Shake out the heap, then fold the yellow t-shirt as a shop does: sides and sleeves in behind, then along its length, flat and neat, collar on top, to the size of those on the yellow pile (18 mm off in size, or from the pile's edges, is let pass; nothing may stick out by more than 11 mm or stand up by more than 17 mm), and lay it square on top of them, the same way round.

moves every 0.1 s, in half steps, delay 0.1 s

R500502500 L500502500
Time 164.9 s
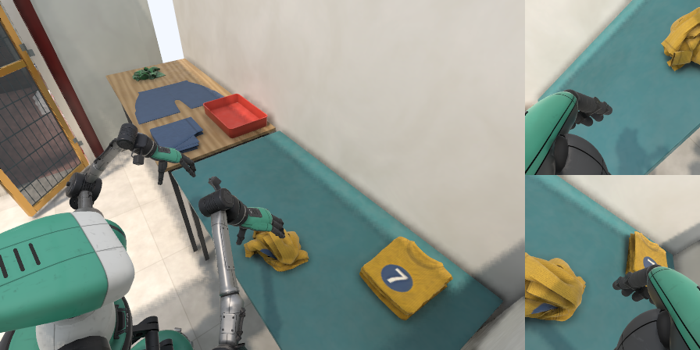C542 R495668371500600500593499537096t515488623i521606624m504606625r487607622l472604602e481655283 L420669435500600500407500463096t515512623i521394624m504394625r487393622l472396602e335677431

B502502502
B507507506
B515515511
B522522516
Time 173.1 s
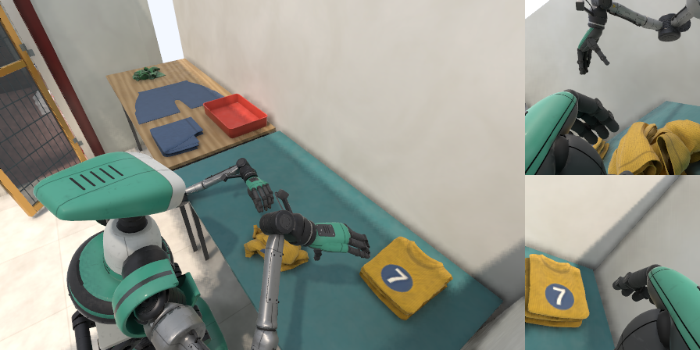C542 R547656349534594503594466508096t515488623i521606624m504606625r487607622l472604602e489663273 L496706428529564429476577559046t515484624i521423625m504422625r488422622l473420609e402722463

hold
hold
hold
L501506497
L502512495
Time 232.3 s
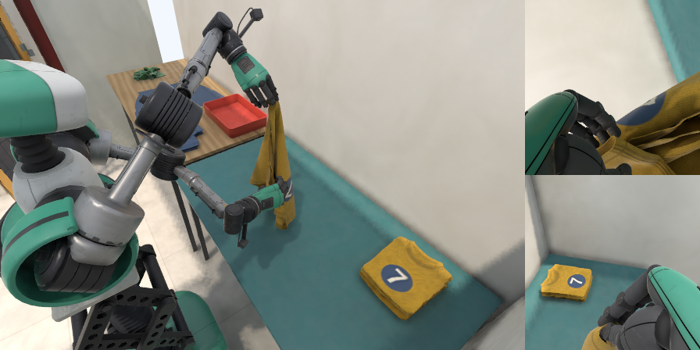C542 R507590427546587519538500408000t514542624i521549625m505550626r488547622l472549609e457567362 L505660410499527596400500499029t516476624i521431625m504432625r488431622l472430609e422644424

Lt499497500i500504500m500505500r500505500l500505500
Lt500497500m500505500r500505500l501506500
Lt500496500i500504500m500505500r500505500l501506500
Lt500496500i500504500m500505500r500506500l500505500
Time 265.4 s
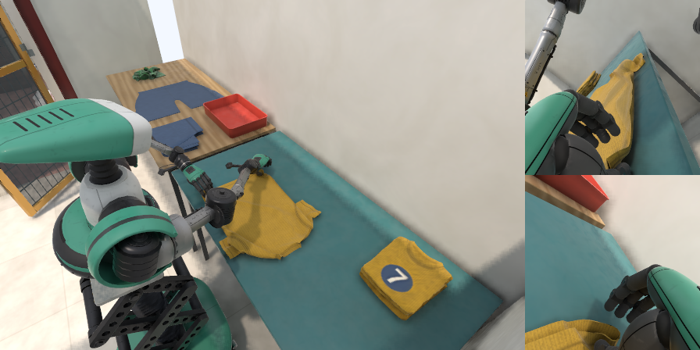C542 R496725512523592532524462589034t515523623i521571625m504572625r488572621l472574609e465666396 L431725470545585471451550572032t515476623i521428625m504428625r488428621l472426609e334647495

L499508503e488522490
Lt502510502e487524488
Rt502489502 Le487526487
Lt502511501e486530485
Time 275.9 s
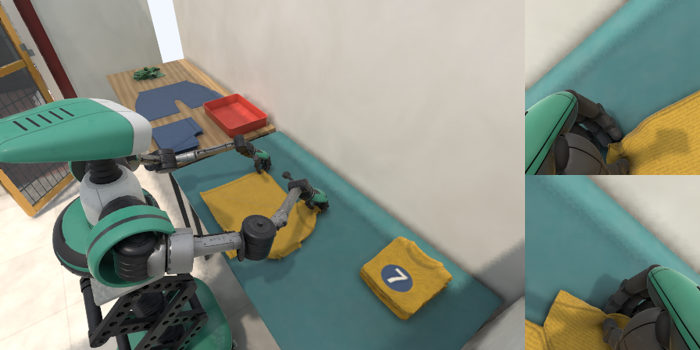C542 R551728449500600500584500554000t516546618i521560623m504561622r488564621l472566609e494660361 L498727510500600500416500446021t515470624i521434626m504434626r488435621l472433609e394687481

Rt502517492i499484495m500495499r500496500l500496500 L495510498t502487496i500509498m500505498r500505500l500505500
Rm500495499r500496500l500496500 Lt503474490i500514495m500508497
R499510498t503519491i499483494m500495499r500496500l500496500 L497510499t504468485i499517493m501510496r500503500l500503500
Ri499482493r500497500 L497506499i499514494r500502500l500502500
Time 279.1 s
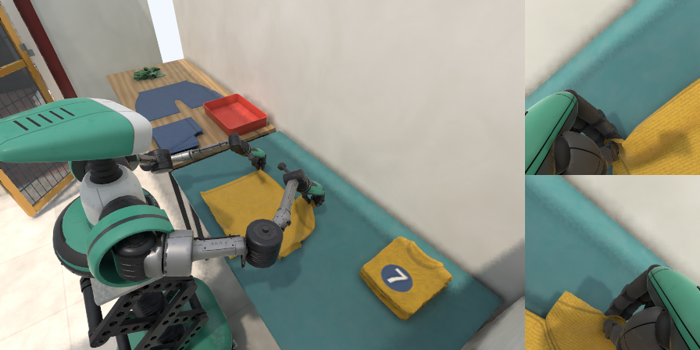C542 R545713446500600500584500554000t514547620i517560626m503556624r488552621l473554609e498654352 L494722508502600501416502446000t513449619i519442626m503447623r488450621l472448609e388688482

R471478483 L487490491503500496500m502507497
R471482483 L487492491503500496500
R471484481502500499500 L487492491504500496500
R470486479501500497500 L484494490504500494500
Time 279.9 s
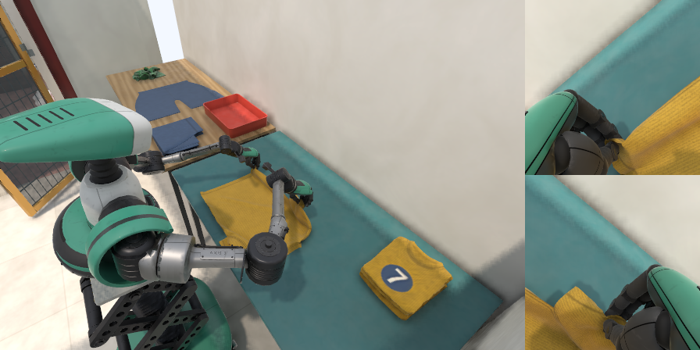C542 R532705438504600502584495554000t514547620i517560626m503556624r488552621l473554609e500650339 L488718504510599508417513446000t513449619i519442626m503447624r488450621l472448609e378691483

R467496478 L483500488504502491500
R464500478502500499500 L483500488506500490500
R464504478503500496500 L483502488506500490500
R465506479503500496500 L483504488506500490500
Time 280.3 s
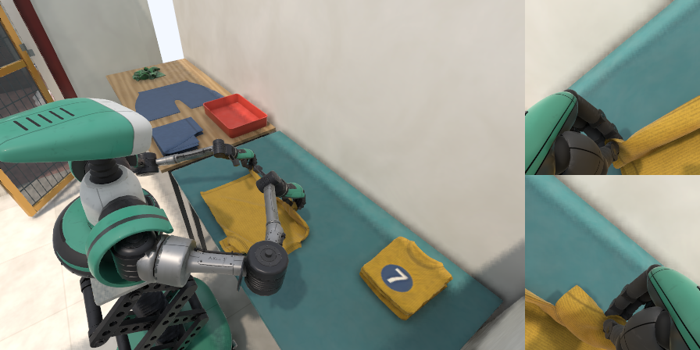C542 R525704433506600504584492553000t514547620i517560626m503556624r488552621l473554609e500650333 L484717502517598512418521447000t513449619i519441626m503447624r488450621l472448609e372692482

R465508479503500496500 L483504488506500490500
R465508479503500496500 L483504488506500490500i501524490
R465510479503500496500 L483504488506500490500
R467512478501500497500 L483506488508500489500
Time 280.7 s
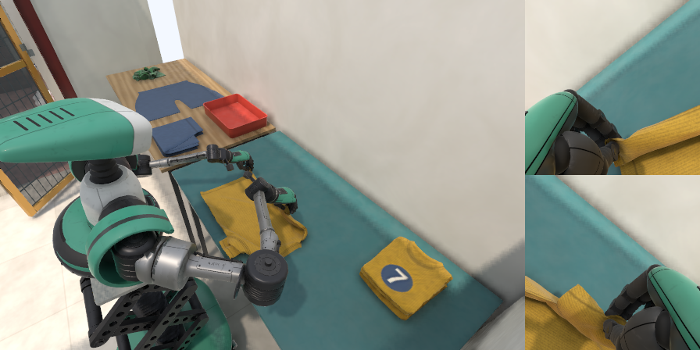C542 R517705429509599507584488553000t514547620i517560626m503556624r488552621l473554609e499651328 L481718500525596516420530448000t513449619i518440626m503447624r488450621l472448609e365694481

R468516480501500497500 L486506489508502489500t506478488
R470520479502500495500 L486510489506502490500e471500496
R470524479502500495500 L484512490506500490500e472500494
R471526483503500496500 L486512489506500490500m501508497r500501500
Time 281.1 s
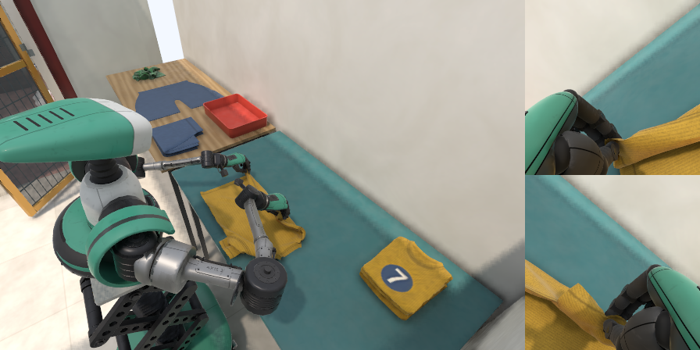C542 R511708425513599508584485553000t514547620i517560626m503556624r488552621l473554609e498653324 L478719498532592521422538450000t513449620i518440627m503447624r488450621l472448609e358695479

R474530484503500496500 L487514491506500490500
R478532487 L489516492505500493500t506478487
R481534489502500499500 L492516493504500494500l500501500
R487536491502500499500 L493516495504500496500
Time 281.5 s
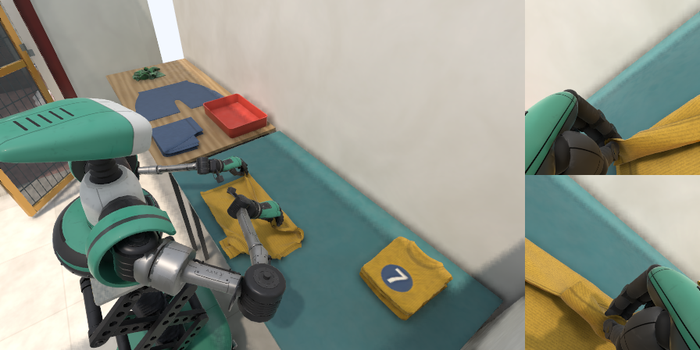C542 R505714421515598510583482553000t514547620i517560626m503556624r488552621l473554609e497656321 L475721496538589525425545452000t513449620i518440627m503447624r488451621l472448609e353696476

R487536493 L494518496503500496500
R490534494501500497500e501500506 L495516498503500496500
R492530497e506486513 L497514499
R496522500e510474515 L499510498501500497500
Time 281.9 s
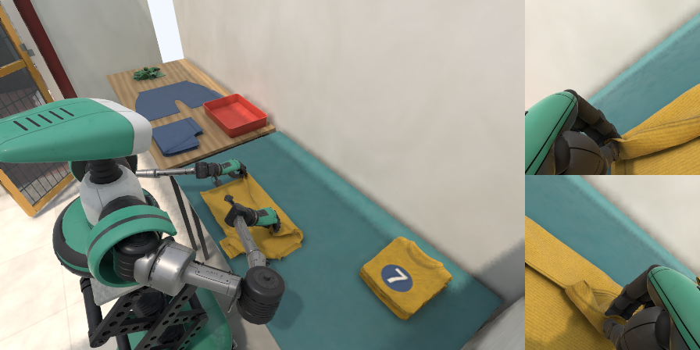C542 R503722420517598511583480552000t514547620i517560626m503556624r488552621l473554609e497657322 L474724496541587527426549453000t513449620i518440627m503447624r488451621l472449609e350698473

R499514498e509474513 L499508498
Re505484506
R500504500
L500502500
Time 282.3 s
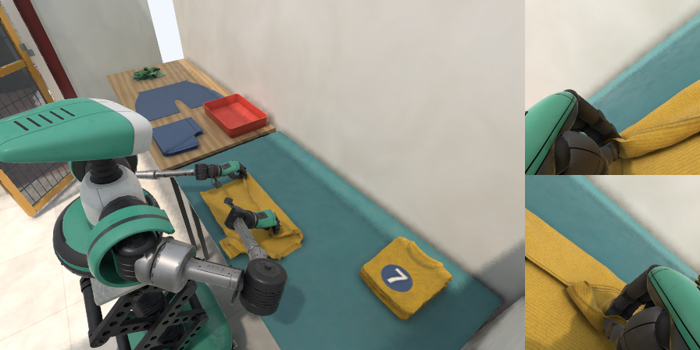C542 R503724420517598511583480552000t514547620i517560626m503556624r488552621l473554609e498654324 L474725495542587527427550453000t513449620i518440627m503447624r488451621l472449609e350698472

hold
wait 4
R497502499502498499500t504520490i503480492m501495498r500502500l499502500e503482505 Lt505482490i502522491m501505497r500498501l500498501
Rt502502498i503492497m501504500r500509501l499508501e505470511 L497500499t503501499i502508496m500495500r499489501l499490501
R499498498498498501500t501481503i503508499m500514501r500517501l499518501 L496498497t502522504i502492499m501487501r500483501l499481501
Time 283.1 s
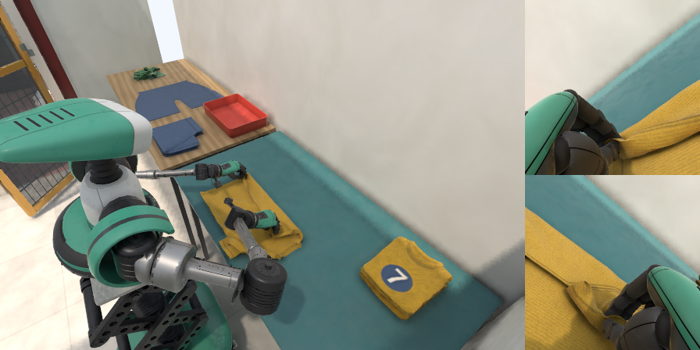C542 R503724420517598511583480553000t515547620i517560626m504556624r488552621l473554609e499653324 L474725495541587527427549453000t514449620i519440627m503447624r488450622l472448609e350698472

R498498496496500504500t500474504i502513500m500514501r500519500 L495498498t500530505i501487499m501482501r500482500l500481500
R496498497496500506500t500473503i502516500m500513501l501509500 L496498497t501531504i501485499m501483501r501489499
R497496499496500506500t499487501i501508500l501506499 L496498497t500515501i500493499m500491500r500491499l501492499
R499498498495500507500t499496500m500503500 L496498497t500504500i500498500l501496499
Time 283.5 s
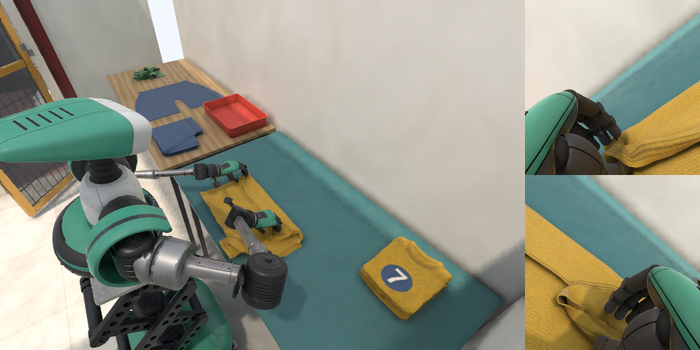C542 R502723420514599510583483553032t516523624i521571625m504570625r488572622l472571610e499649325 L473724495541587527427549453032t515476624i521428625m504430625r488431622l471428610e349698472

R499500498495500507500t500501500 L496498497
R497500499496500506500 L496500497
R496500497496500506500l500501500 L495502498i500501500
R494500496495500507500 L491502496
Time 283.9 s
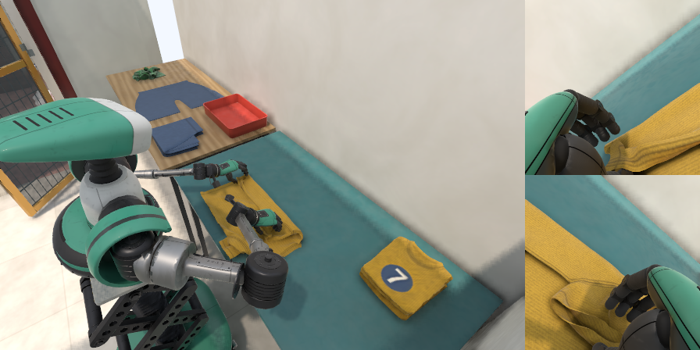C542 R501723419509599506583489554039t515520624i521574625m504573625r488573622l472575609e499648325 L473724494541587527427549453039t515480624i521426625m504426625r487426621l472424609e348697472

R490500494495500507500 L488500490
R486502489496500506500 L483500488
R482500487496500506500 L479500486
R480496487495500507500 L478496482
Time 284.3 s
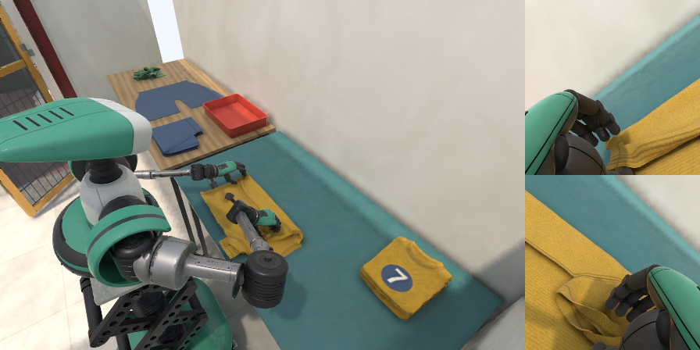C542 R499722418504600503584495554038t515520624i521574625m504573625r488573622l472576609e499647325 L470723493541587527427549453038t515480624i521427625m504426625r487426621l472424609e345697471

R480488487 L479488486
R484478490497500504500 L485476492492500511500
R489468492 L491466496485500523500
R497458499 L501456502481500529500
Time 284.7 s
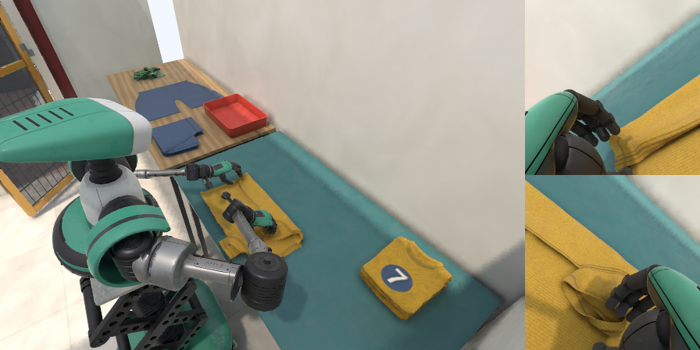C542 R495719415500600501584499554038t515520624i521574625m504573625r488573622l472576609e499646323 L465720490539589525426546452038t515480624i521427625m504426625r487426621l472424609e342695473

R504454504e500472500 L510454506481500529500
R513458509 L520456513481500529500
R517464512 L524464517479500530500
R520474513 L527472518479500530500
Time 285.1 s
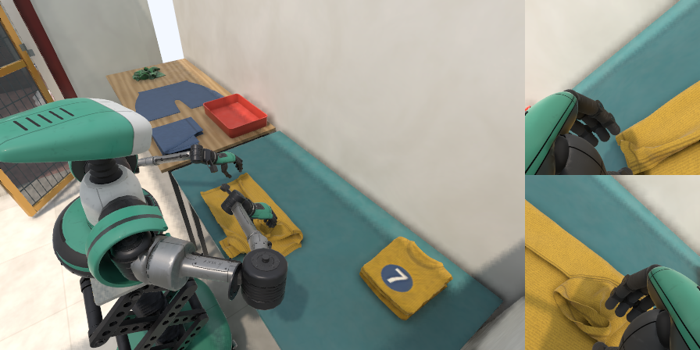C542 R496709416500600500584500554038t515520624i521574625m504573625r488573622l472576609e499640322 L467710491516598511417519447038t515480624i521427625m504426625r487426621l472424609e358690484

R519486511 L523484515482500527500
R510494506 L513492509490500516500
hold
hold
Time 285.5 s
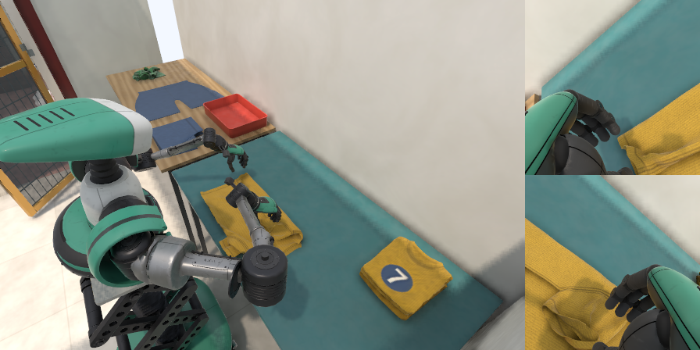C542 R499706418500600500584500554038t515520624i521574625m504573625r488573622l472576609e499639322 L470707493500600500415500447038t515480624i521427625m504426625r487426621l472424609e369689486

L499502498499498498500
R500502500 L500502500
L500502500500500500500
hold
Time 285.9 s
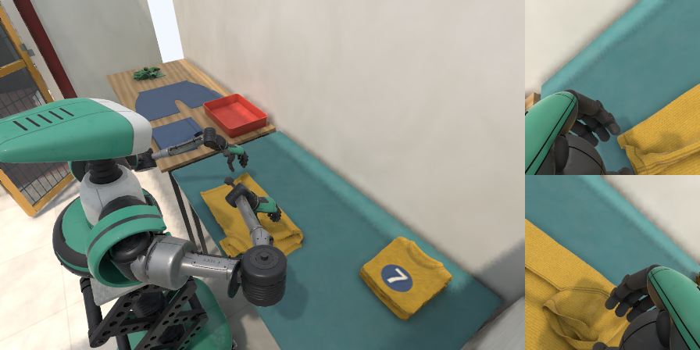C542 R499705417500600500584500554038t515520624i521574625m504573625r488573622l472576609e499639322 L470707493500600500416500446038t515480624i521427625m504426625r487426621l472424609e369689486

R500502500 L500502500
R500506500 L498506501
R503512501 L499510503
R505518502 L498516505
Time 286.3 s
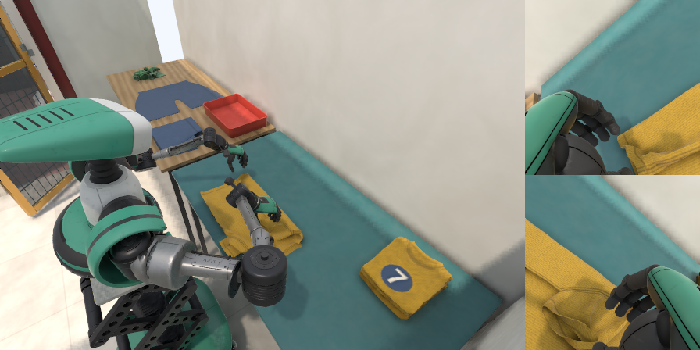C542 R499707418500600500584500554038t515520624i521574625m504573625r488573622l472576609e499639323 L470707493500600500416500446038t515480624i521427625m504426625r487426621l472424609e368689486

R505524502 L497522508
R504532503 L497528508e487498502
R503538501 L496534506
R502542499 L496538504
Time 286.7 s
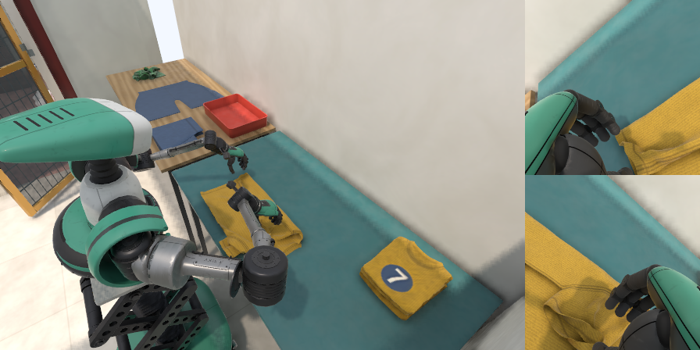C542 R500712418500600500584500554038t515520624i521574625m504573625r488573622l472576609e499641324 L470712495500600500416500446038t515480624i521427625m504426625r487426621l472424609e367689485

R497542499499502498500 L496540502
R494538496 L495538498
R487536491500500500500 L491538496
R480530487 L490532494
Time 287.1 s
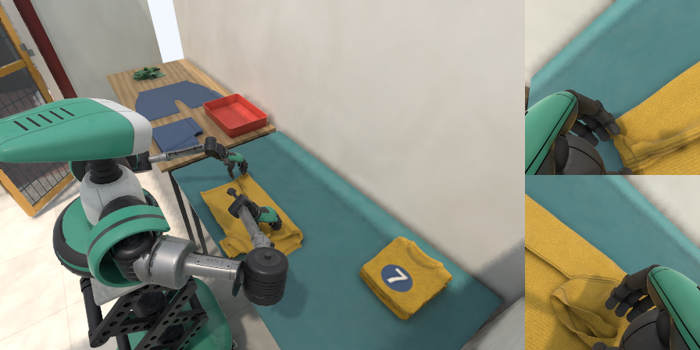C542 R499721417500600500584500554038t515520624i521574625m504573625r488573622l472576609e500646325 L469721495500600500416500446038t515480624i521427625m504426625r487426621l472424609e363691484

R479522486 L492524493
R483516488 L493516495
R484512490 L495510498
R488506495 L497506499
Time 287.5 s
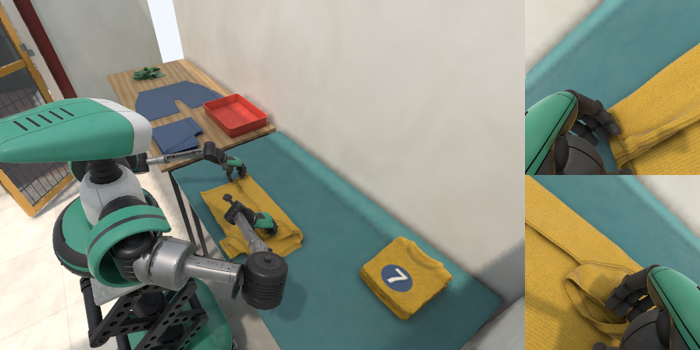C542 R495724415500600500584500554038t515520624i521574625m504573625r488573622l472576609e499648324 L467724494500600500416500446038t515480624i521427625m504426625r487426621l472424609e361691483

R496504497
hold
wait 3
R500502500 L500504500
R500504500 L500506500
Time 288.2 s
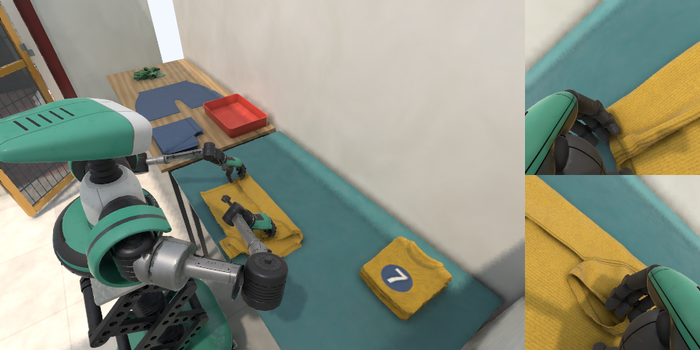C542 R495725414500600500584500554038t515520624i521574625m504573625r488573622l472576609e499648324 L467725494500600500416500446038t515480624i521427625m504426625r487426621l472424609e361691483

R500506500 L500508500
R500508500
R500508500 L499506498
L499506498
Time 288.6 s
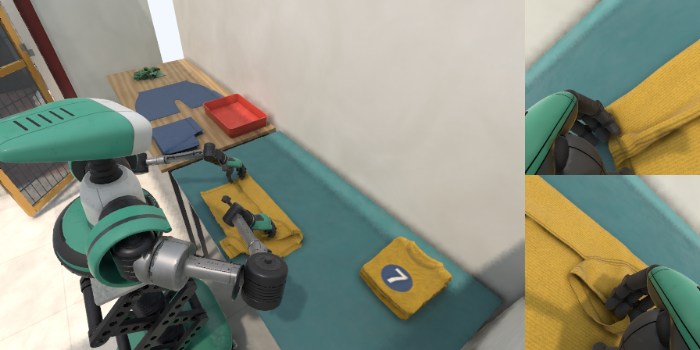C542 R495726414500600500584500554038t515520624i521574625m504573625r488573622l472576609e499648324 L467726494500600500416500446038t515480624i521427625m504426625r487426621l472424609e361692483

R499504498 L500508500
R499504498
R500506500 L500506500
L500506500
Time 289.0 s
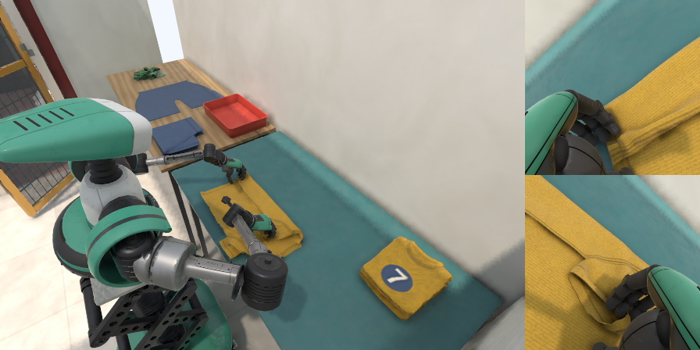C542 R495726414500600500584500554038t515520624i521574625m504574625r488573622l472576609e499649324 L467727494500600500416500446038t515480624i521427625m504426625r487426621l472424609e361692482

L500508500
R498504501 L500508500m500500501
hold
R500504500 Li500499500
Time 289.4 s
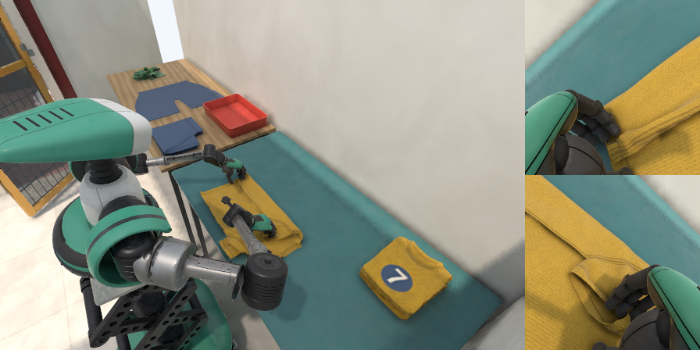C542 R495726415500600500584500554038t515520624i521574625m504573625r488573622l472576609e499649325 L467727494500600500416500446038t515480624i521427625m504427625r487426621l472424609e361692482

Ri500499501
hold
R500500500 L498504501i500499501
R501492502 L498494501
R504478504 L499482503i500499501
R509462509 L501466506i500499500
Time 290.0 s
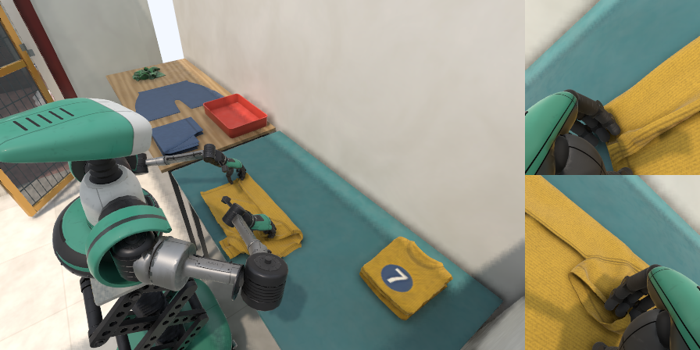C542 R495725415500600500584500554038t515520624i521573626m504573625r488573622l472576609e499648324 L467726494500600500416500446038t515480624i521427626m504427626r487426621l472424609e361692482

R508452512 L501454506i500500499
R508450512 L503448505
R507452510 L503452505
R506460508 L501462506
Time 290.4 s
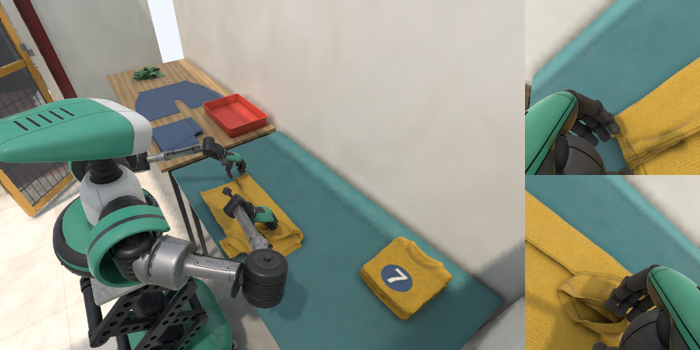C542 R497714417500600500584500554038t515520624i521573626m504573625r488573622l472576609e499643324 L467716495500600500416500446039t515480624i521426625m504426626r487426621l472424609e363689485

R505474506 L499474503
R504488503 L501486502
L500498500
hold
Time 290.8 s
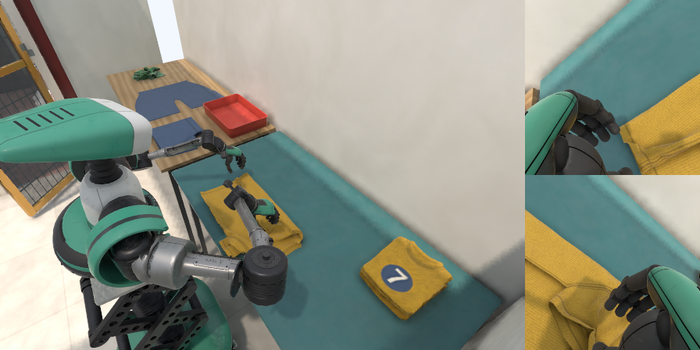C542 R498709418500600500584500554038t515520624i521573626m504573625r488573622l472576609e499642324 L467711496500600500416500446039t515480624i521426625m504426626r487426621l472424609e364688486

hold
hold
B495501500
B484501500
B470500500
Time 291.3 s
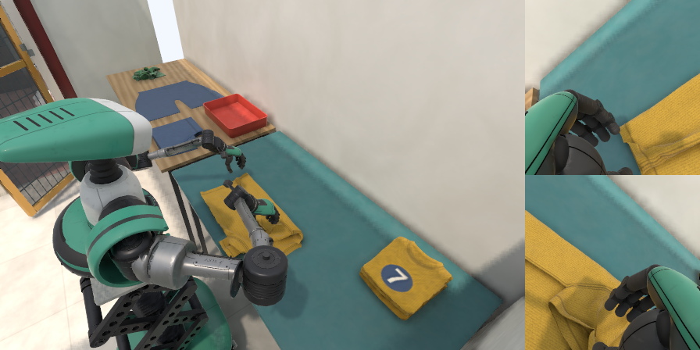C542 R497709418500600500584500554038t515520624i521573626m504573625r488573622l472576609e499642324 L467711496500600500416500446039t515480624i521426625m504426626r487426621l472424609e364688486

B457499500
B447500500
B441500500
B440500500
